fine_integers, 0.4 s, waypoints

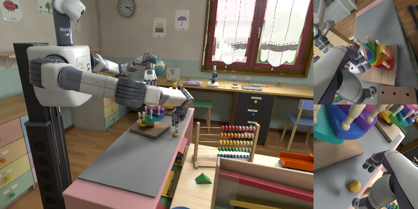R 591 34 866, -1 0 -100, -8 100 0, 67, tips 15 6 124, 24 88 126, 6 88 126, -10 41 66, -21 39 60. L 419 231 1010, 0 -1 -100, -9 100 -1, 38, tips 15 -20 124, 24 -73 125, 7 -73 125, -10 -41 65, -22 -39 59. Base. Camera 513 -939 1322, -3 95 -32, 100 3 1
59061,3439,86622,1246,-31332,-6,6713,1516,559,12443,2375,8778,12559,622,8765,12582,-954,4063,6551,-2143,3912,5953,41887,23126,101029,-1343,31349,-162,3820,1512,-2001,12415,2413,-7336,12515,664,-7307,12502,-988,-4063,6492,-2161,-3926,5906,0,0,0

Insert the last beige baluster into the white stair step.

59070,3405,86653,1249,-31329,3,6694,1531,551,12444,2377,8773,12562,619,8747,12580,-955,4066,6566,-2108,3920,5907,40063,30858,91770,-1206,31382,-16,3804,1523,-2000,12417,2411,-7341,12512,667,-7303,12503,-990,-4066,6509,-2156,-3932,5899,4,0,-3
